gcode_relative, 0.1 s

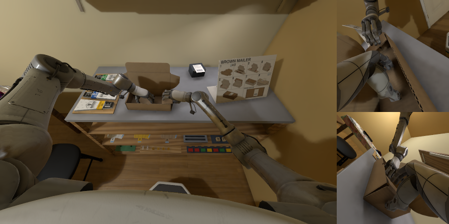R 683 55 888, 41 48 -78, -1 85 52, 61, tips 12 10 134, 25 87 135, 7 86 135, -12 87 131. L 689 228 838, 12 -1 -99, -8 100 -2, 80, tips 11 -3 134, 25 -99 135, 7 -99 135, -12 -100 131. Base. Head 5 53. Camera 128 7 1491, 60 5 -80, 9 -100 0

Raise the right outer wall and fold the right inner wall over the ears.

T1 G91 G1 X0.1 Y0.0 Z-2.3 A-2.9 B0.4 C0.2 S48.4
T1 M100 (thumb) 0.5 9.3 -0.5
T1 M100 (index) -0.5 -2.9 -0.5
T1 M100 (ring) 0.0 -1.0 0.0
T2 G91 G1 X0.0 Y0.0 Z0.0 A0.0 B0.0 C0.0 S79.4
